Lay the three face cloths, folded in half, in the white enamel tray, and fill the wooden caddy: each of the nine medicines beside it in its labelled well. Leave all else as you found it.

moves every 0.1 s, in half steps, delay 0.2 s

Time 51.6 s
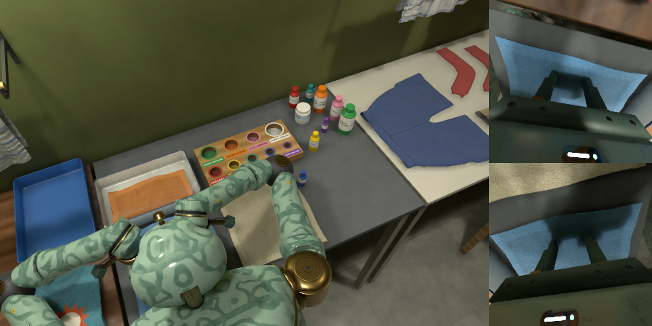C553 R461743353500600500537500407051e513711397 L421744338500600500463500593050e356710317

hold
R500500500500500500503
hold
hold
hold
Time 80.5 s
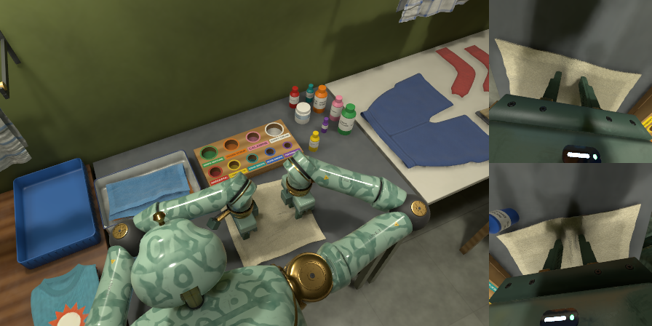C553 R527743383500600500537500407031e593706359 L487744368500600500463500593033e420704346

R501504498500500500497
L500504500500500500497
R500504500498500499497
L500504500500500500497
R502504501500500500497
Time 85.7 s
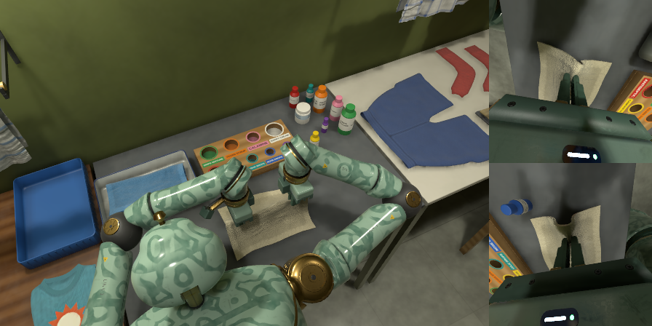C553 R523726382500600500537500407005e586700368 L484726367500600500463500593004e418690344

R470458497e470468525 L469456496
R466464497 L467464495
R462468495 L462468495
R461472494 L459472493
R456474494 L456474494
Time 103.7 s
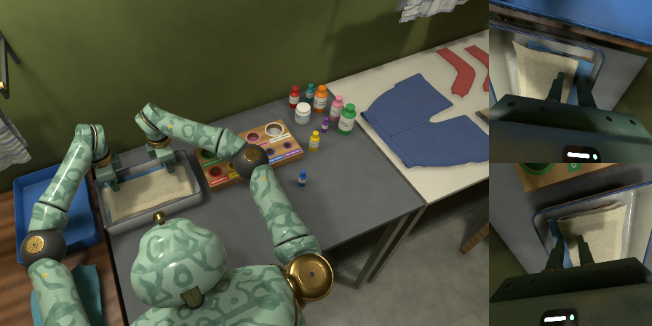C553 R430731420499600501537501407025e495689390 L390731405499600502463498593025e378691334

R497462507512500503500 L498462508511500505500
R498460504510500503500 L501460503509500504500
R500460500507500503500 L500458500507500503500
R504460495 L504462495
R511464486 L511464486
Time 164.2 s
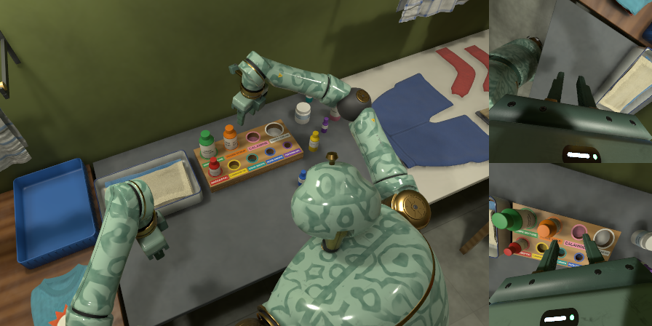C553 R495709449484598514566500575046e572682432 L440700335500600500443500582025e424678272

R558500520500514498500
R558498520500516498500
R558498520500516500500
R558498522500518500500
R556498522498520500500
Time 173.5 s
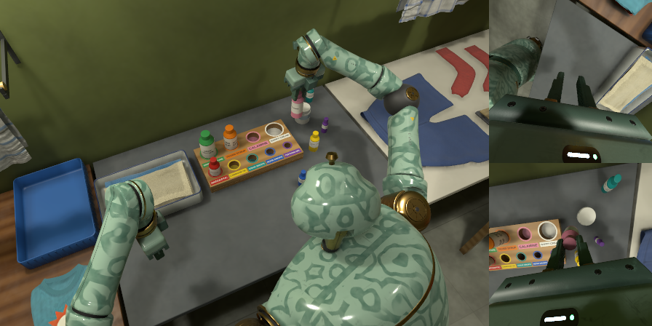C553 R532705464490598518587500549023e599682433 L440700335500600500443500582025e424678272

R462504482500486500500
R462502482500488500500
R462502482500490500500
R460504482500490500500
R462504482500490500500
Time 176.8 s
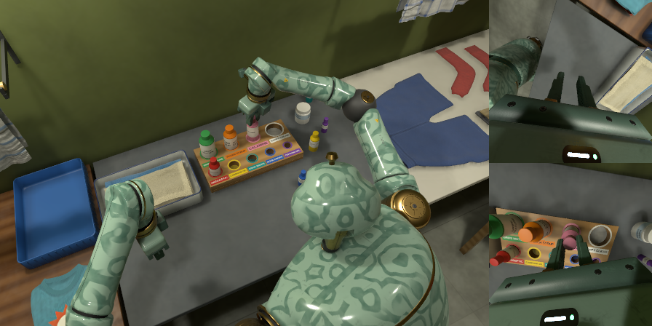C553 R497715450486598515572500569023e572686433 L440700335500600500443500582025e424678272

hold
hold
R502500498
R502502498
R500506498
R500508498
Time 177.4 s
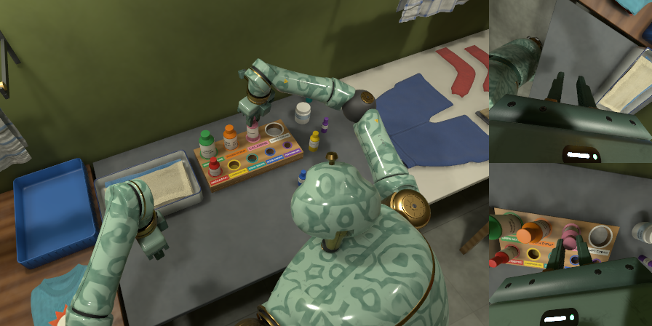C553 R497717450486598515572500569022e572686433 L440700335500600500443500582025e424678272

R500510498
R502510500
R502508500
R502504498
hold
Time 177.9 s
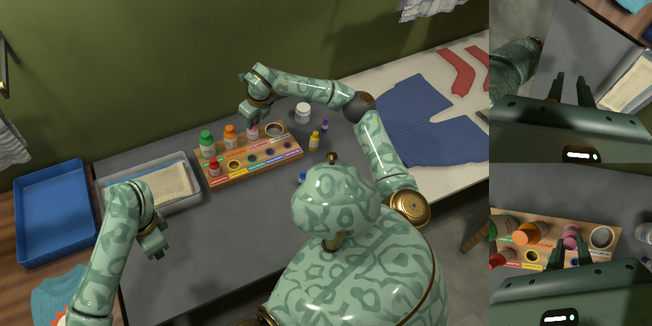C553 R497720450486598515572500569022e573688434 L440700335500600500443500582025e424678272

hold
hold
R500500500500500500540
R500500500500500500540
R500500498500500500540
R502498498500500500515
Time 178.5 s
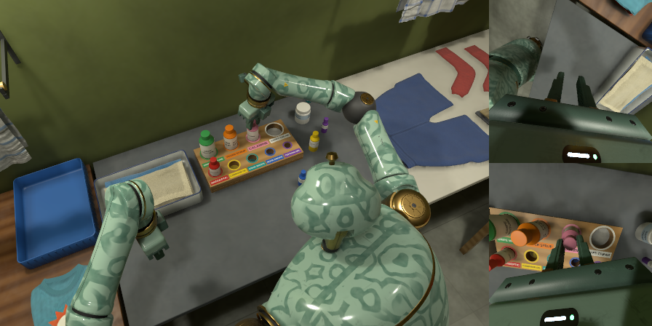C553 R497720450486598515572500569055e573688434 L440700335500600500443500582025e424678272

R502498498
hold
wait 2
R500496500
R500490500
R502482498
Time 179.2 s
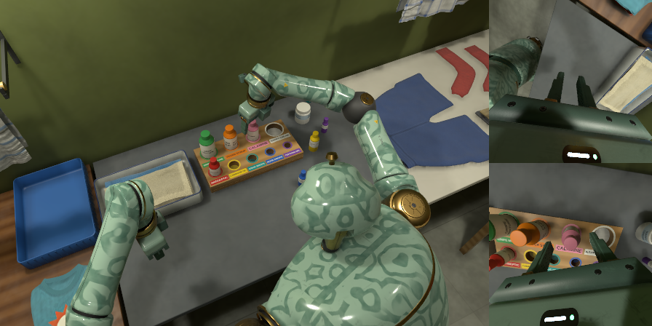C553 R497720450486598515572500569070e573688434 L440700335500600500443500582025e424678272

R502474498
R500468500e492490495
R500470500e494492495
R510478503e504492498
R527486511500502500500e522492502
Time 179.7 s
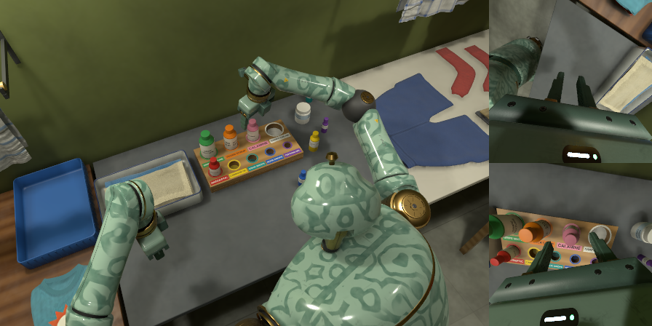C553 R497713450486598515572500569070e572685433 L440700335500600500443500582025e424678272

R542494521500504500500
R551496528500506500500
R553498530500510500500
R549500527500512500500
R546502525500512500500
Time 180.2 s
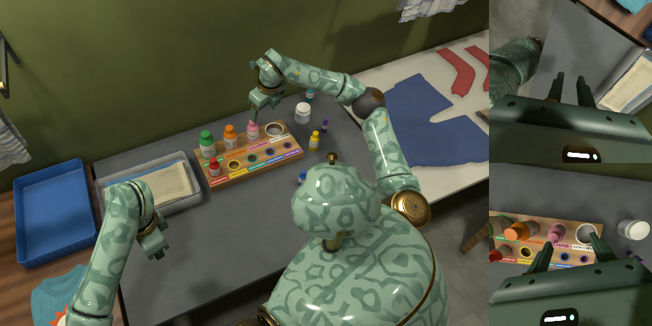C553 R508712456486598516576500565070e581685434 L440700335500600500443500582025e424678272

R545504527500512500500
R543506529500514500500
R543510529500514500500
R543512527500514498500
R541512526500514498500
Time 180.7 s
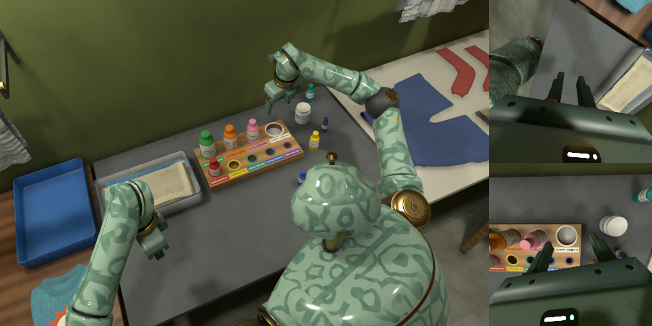C553 R520714464488598517583501555070e591687435 L440700335500600500443500582025e424678272

R541512526500514500500
R541514526502514500500
R540516524502512500500
R538518524500510500500
R538520524500508500500
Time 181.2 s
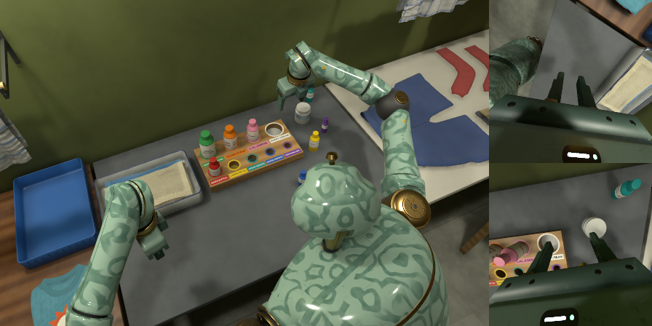C553 R531718472491598519590500544070e598690436 L440700335500600500443500582025e424678272

R534522520500508500500
R528520517
R523516514500502500500
R517512508
R512508505
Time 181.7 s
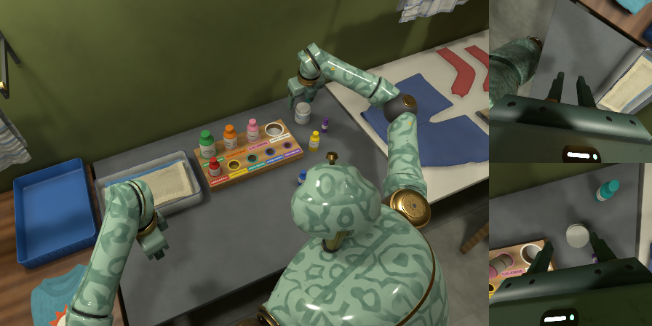C553 R539724477492598519592500539070e604693435 L440700335500600500443500582025e424678272

hold
R502500500
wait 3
R500500498
R502502498
R504506498
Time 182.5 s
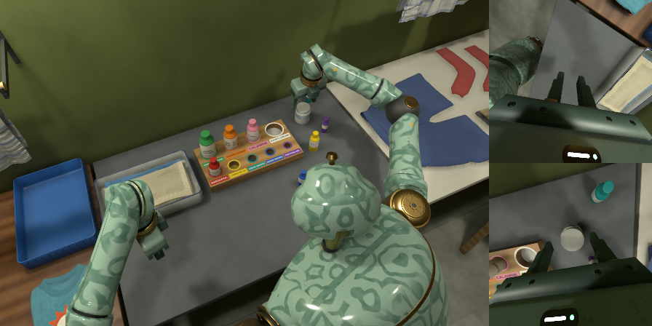C553 R541725478492598519592500539070e605694435 L440700335500600500443500582025e424678272

R506510499
R504512498
R502514498
R502516498
R502516498
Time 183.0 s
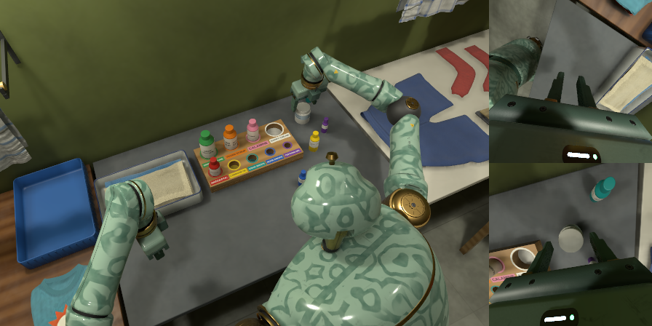C553 R541728478492598519592500539070e607696435 L440700335500600500443500582025e424678272

R502514498
R500512498
R500508500
R500504500
hold
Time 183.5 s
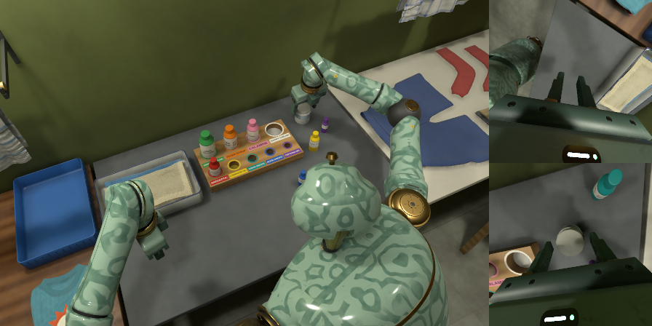C553 R541732478492598519592500539070e608698435 L440700335500600500443500582025e424678272

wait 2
R502500498500500500495
hold
R500498500500500500495
R500498500
R500498498500500500495
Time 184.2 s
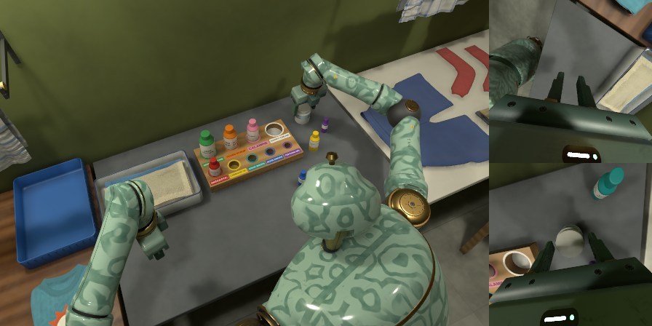C553 R542733478492598519592500539061e608698435 L440700335500600500443500582025e424678272

hold
R502498498500500500495
hold
R500498500500500500495
hold
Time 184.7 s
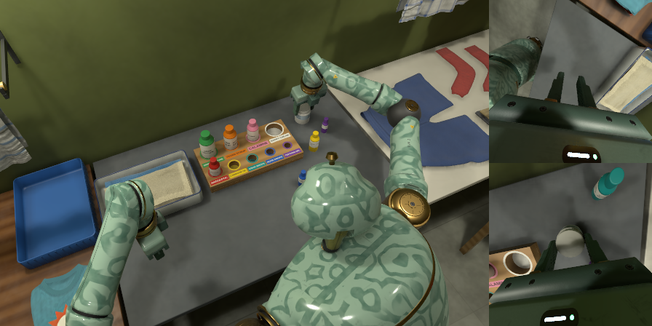C553 R542733478492598519592500539052e608698435 L440700335500600500443500582025e424678272

R500498498500500500495
hold
R502498500502500500505
hold
R500498498500500500500
R500498498
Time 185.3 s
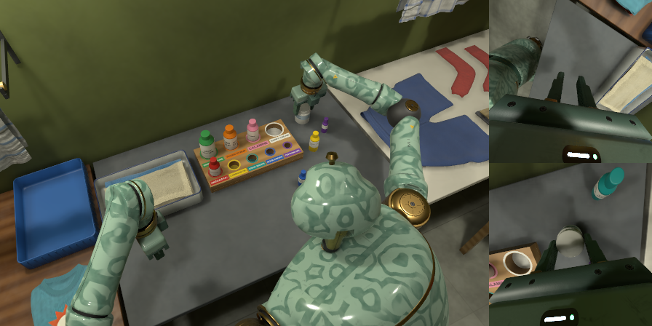C553 R542733478492598520592500539050e608698435 L440700335500600500443500582025e424678272

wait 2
R500496498
R500492498
R502486500
R502482500
R500476498
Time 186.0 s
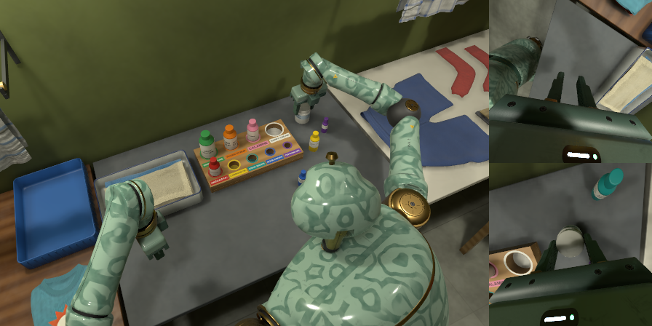C553 R542731478492598519592500539050e607697435 L440700335500600500443500582025e424678272

R498470496
R498466496
R498466496500498500500
R491466493
R483468488500498500500
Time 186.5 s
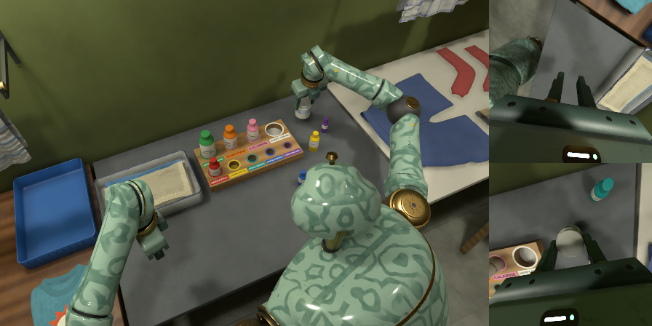C553 R541724478492598519592500539050e606693435 L440700335500600500443500582025e424678272

R482476484500496500500
R482484484500496500500
R478490482500496500500
R474492479500494500500
R474494479500494500500
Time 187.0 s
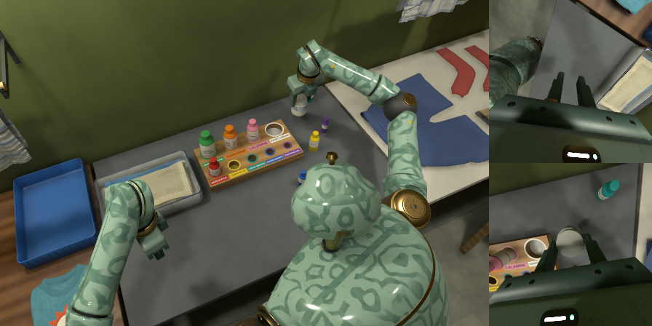C553 R536719474492598519591500542050e602690435 L440700335500600500443500582025e424678272

R472494477500494500500
R472496477
R472496477500496502500
R472498477500494502500
R474498477500494500500
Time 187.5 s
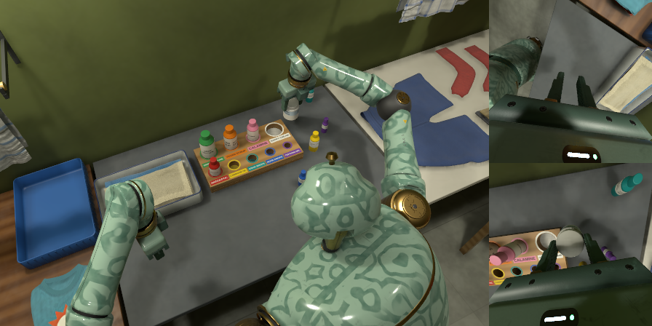C553 R528718468490598518588500547050e597689436 L440700335500600500443500582025e424678272

R472500477500496500500
R472500477502496500500
R472502477500496500500
R474504479500496500500
R478504482
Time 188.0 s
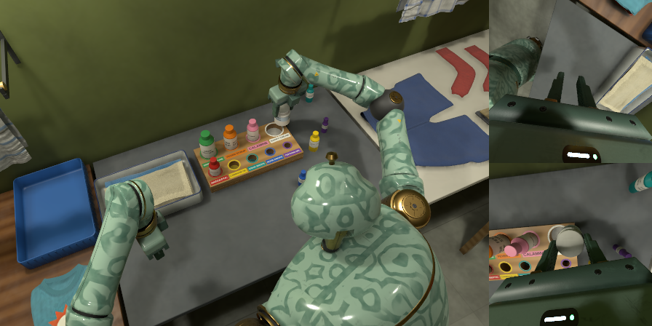C553 R520718462490598518586500551050e592689436 L440700335500600500443500582025e424678272

R484504484500498502500
R489508489500498502500
R493510493
R494508495
R498504496
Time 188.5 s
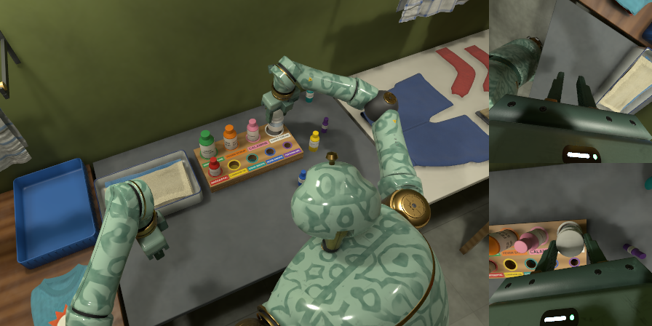C553 R516721458489598518585500552050e589691436 L440700335500600500443500582025e424678272

R500502498
hold
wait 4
R500500500
R500502500
R502502500
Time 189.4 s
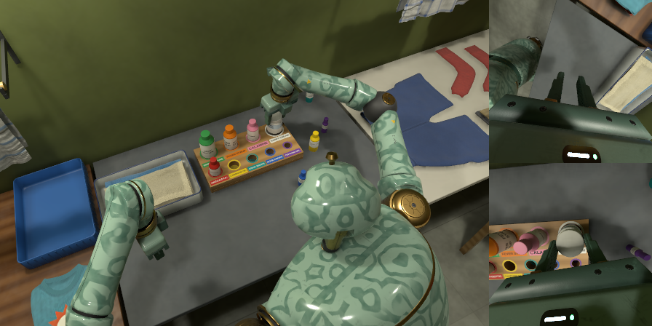C553 R515722458489598518585500552050e589691436 L440700335500600500443500582025e424678272

R502502498
R502504498
R500508498
R500508498
R502506498
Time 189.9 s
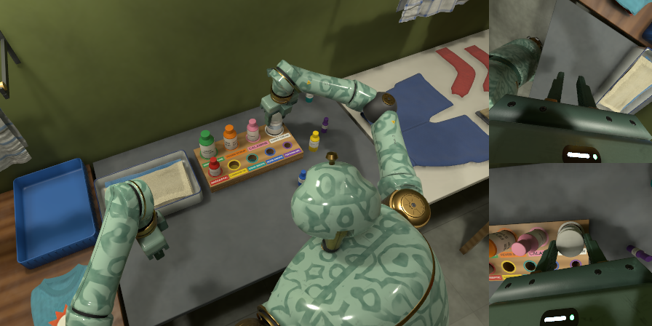C553 R515723458489598518585500552050e589692437 L440700335500600500443500582025e424678272

R502502500
R500500500
hold
hold
R502500498
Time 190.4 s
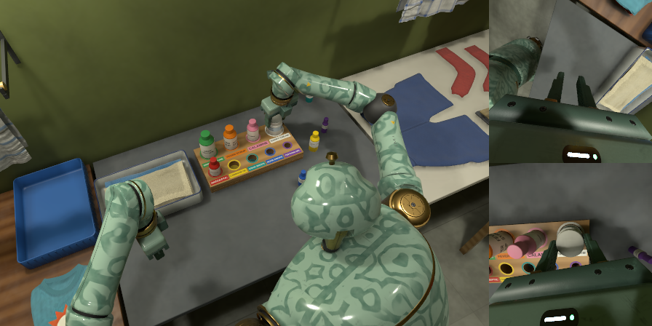C553 R515725458489598518585500552050e589693437 L440700335500600500443500582025e424678272

R502502498
R502506498
R500508498
R500510500
R502512500
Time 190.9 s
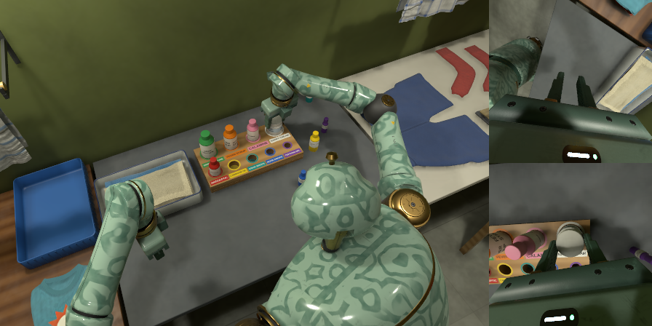C553 R515727458489598518585500552050e590694437 L440700335500600500443500582025e424678272

R502508498
R500502498
hold
hold
hold
R502498498500500500510
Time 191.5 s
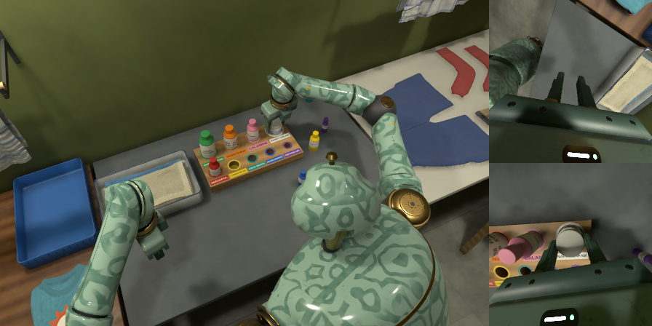C553 R515729458489598518585500552050e590695437 L440700335500600500443500582025e424678272

hold
hold
R500500500
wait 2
R502496498
R502492498
R500486498
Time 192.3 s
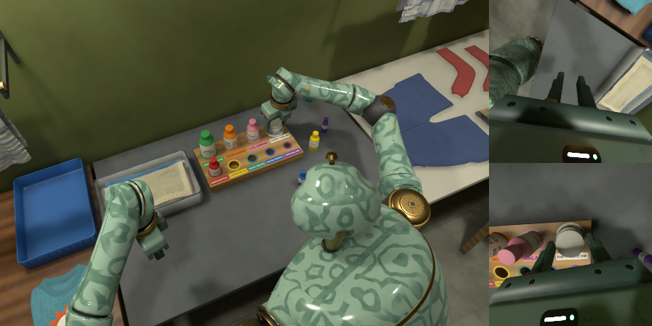C553 R515729458489598518585500552060e590695437 L440700335500600500443500582025e424678272

R500480500
R500476500
R502472498
R504468496
R511470495
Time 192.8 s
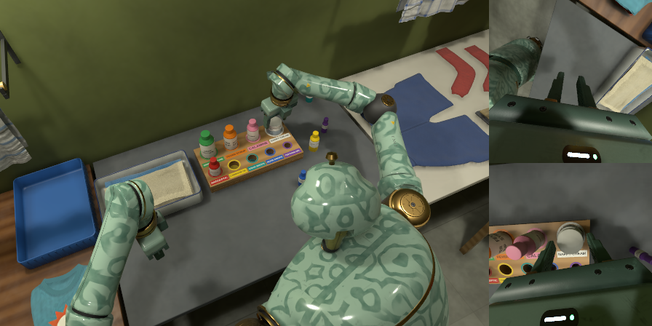C553 R515725458489598518585500552060e589692437 L440700335500600500443500582025e424678272

R521474492500502500500
R532478487
R538482482500502500500
R538488482500504500500
R538494484
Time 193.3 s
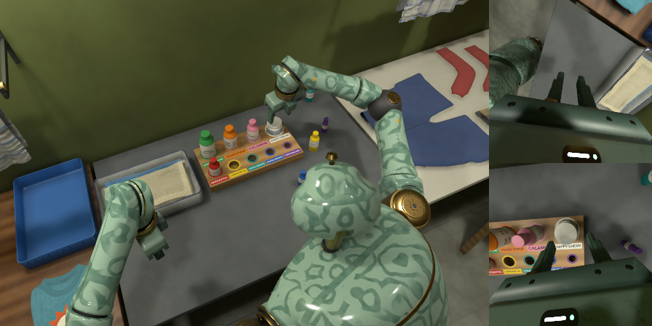C553 R521718456489598518586500552060e595689436 L440700335500600500443500582025e424678272

R538496484500502500500
R538496482500504500500
R538496480
R536498482498504498500
R536498482498504500500
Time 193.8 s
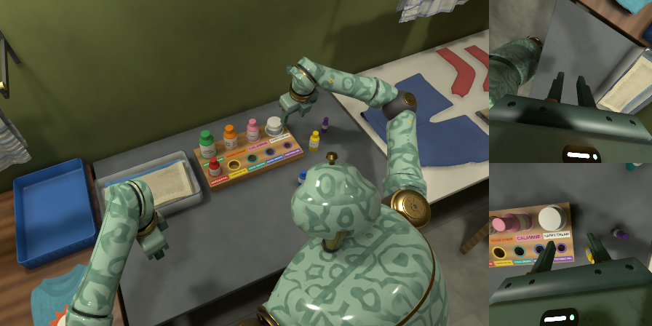C553 R531717452489598519587500549060e605690434 L440700335500600500443500582025e424678272

R536500480500504500500
R534500479
R532504481500502500500
R530510483498502500500
R526512485
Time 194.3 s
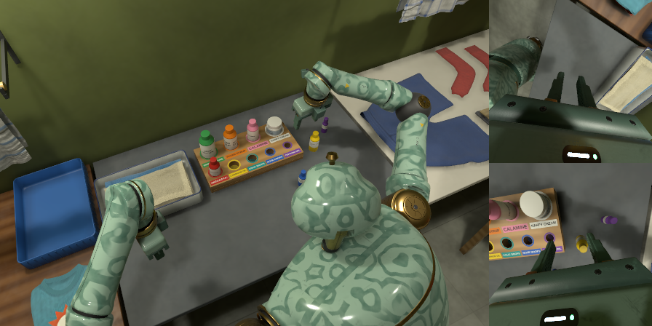C553 R541717447490598519589500546060e614691432 L440700335500600500443500582025e424678272

R520510486
R513506489
R511504495
R506502497
hold
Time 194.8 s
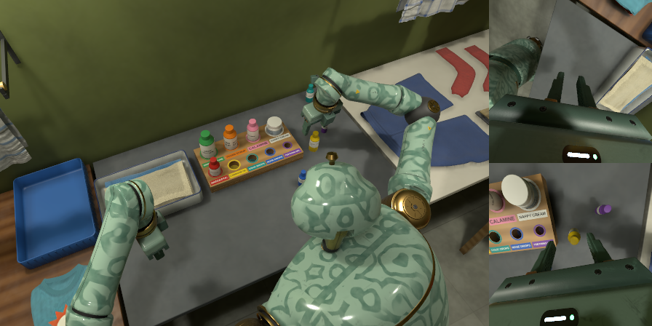C553 R546720443490598519589500545060e619693431 L440700335500600500443500582025e424678272

hold
hold
R502500500500502500495
R502504500
R504508498500500500495
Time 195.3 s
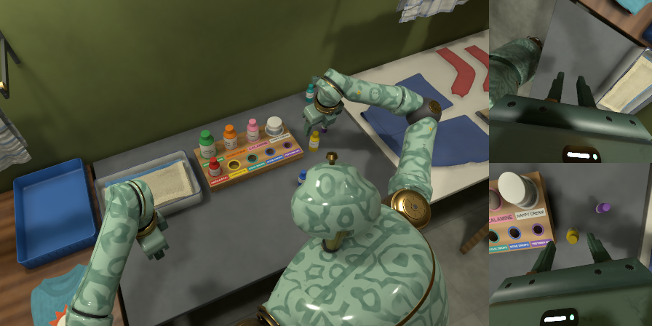C553 R547720443491598518589500545055e619693431 L440700335500600500443500582025e424678272

R504510498
R504514498500500500495
R502516498
R502516498500500500496
R502516498
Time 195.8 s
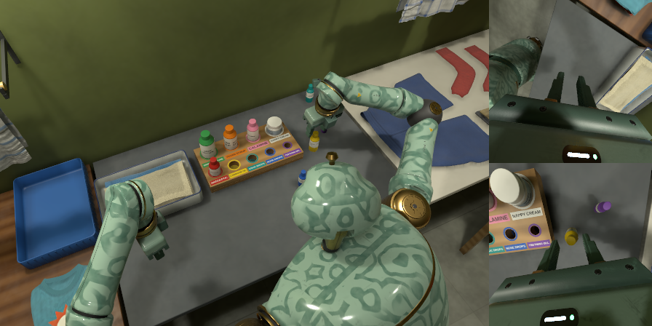C553 R548724443491598518589500545045e620695431 L440700335500600500443500582025e424678272

R500516500
R500514500
R502508498
R502504498
hold
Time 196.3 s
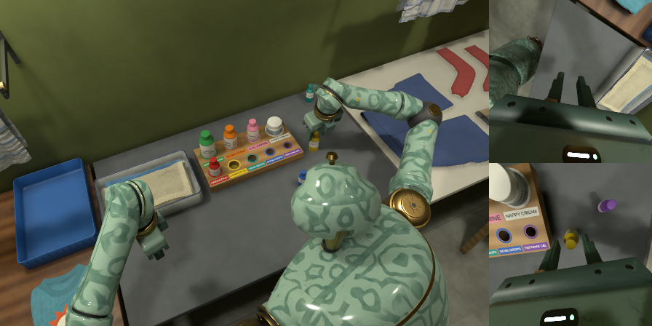C553 R548728443491598518589500545041e621697431 L440700335500600500443500582025e424678272

hold
hold
R500498500500500500496
hold
R500498498500500500496
hold
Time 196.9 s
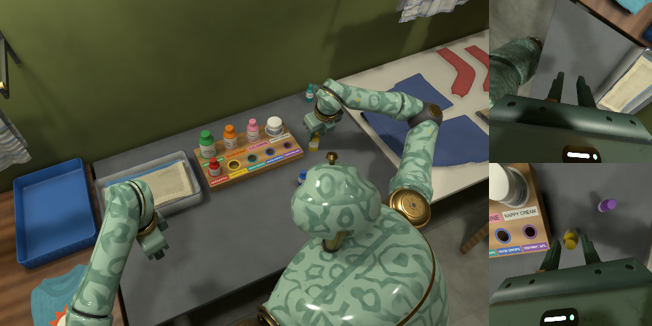C553 R548728443491598518589500545037e621697431 L440700335500600500443500582025e424678272

R500498498502500500496
hold
R502500500500500500496
hold
R500498498500500500496
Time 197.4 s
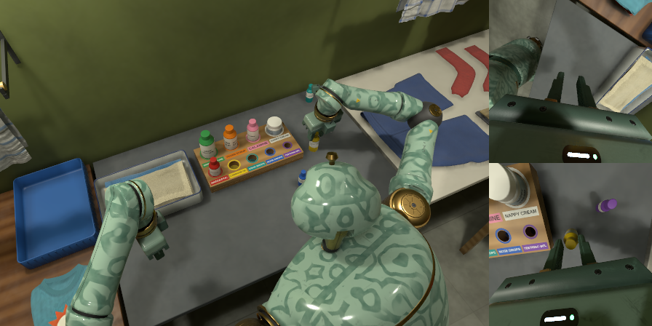C553 R548728443491598519589500545025e621697431 L440700335500600500443500582025e424678272

R500498498
R500498500500500500496
hold
R502500498500500500496
hold
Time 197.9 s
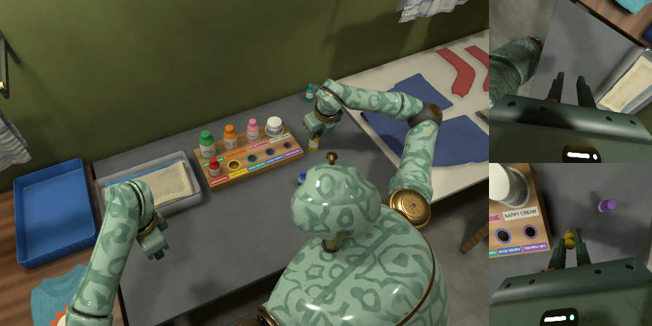C553 R548728443491598519589500545018e621697431 L440700335500600500443500582025e424678272

hold
hold
R500500500500500500506
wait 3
R500496498
R500492498
R502484498
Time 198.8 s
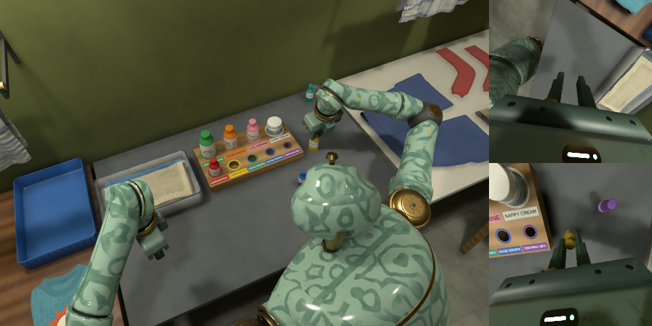C553 R548728443491598519589500545018e621697431 L440700335500600500443500582025e424678272

R502478498
R500472500
R498466500
R492462497
R486462495500498500500
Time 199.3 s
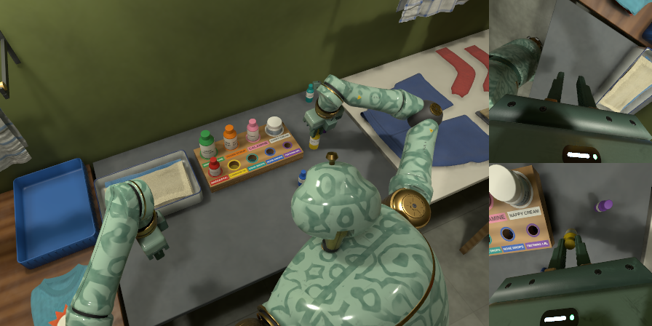C553 R548723443491598519589500545018e620694431 L440700335500600500443500582025e424678272

R479466494
R473474493500498500500
R469484491500496500500
R467490488500496500500
R465494488502494500500
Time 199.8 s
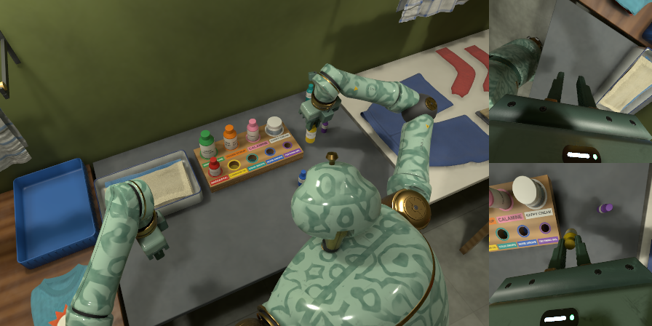C553 R542714442491598518589500546018e612689432 L440700335500600500443500582025e424678272

R461494488502494500500
R459496486500494500500
R459496484500492502500
R459496486500492502500
R459498486500492500500
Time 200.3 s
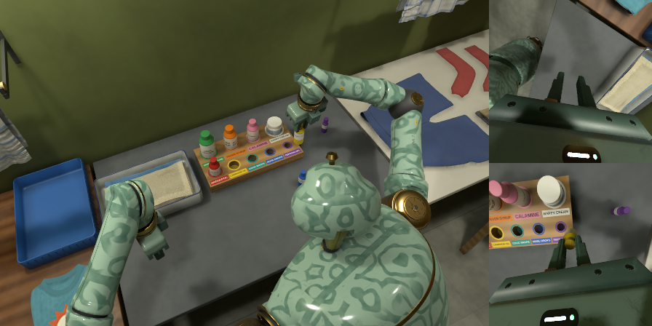C553 R532713438490598518586499551018e602687434 L440700335500600500443500582025e424678272

R459498486500490500500
R461498486500490500500
R461498486500490502500
R461500486500490502500
R461500488500490500500
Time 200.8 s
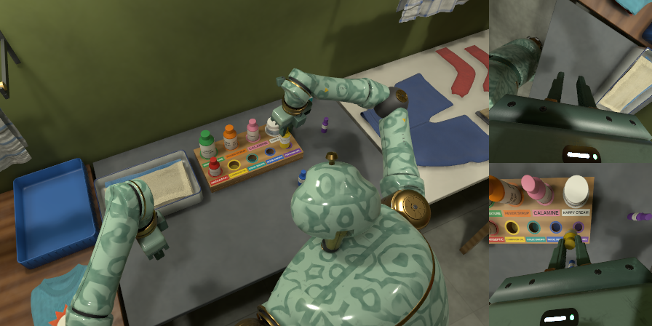C553 R520713435488598517581500558018e592686435 L440700335500600500443500582025e424678272

R461500488500492500500
R461500486502492500500
R463498486502490500500
R463498488500490502500
R461500488500490502500e462504496
